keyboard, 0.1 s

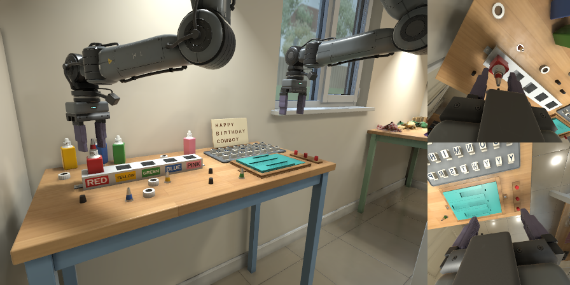R 316 63 871, 0 100 0, 85 0 52, 94. L -345 150 597, 0 100 0, 48 0 88, 45. Base. Camera 269, 0 22 98, 100 -2 0

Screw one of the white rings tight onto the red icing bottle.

L> r1
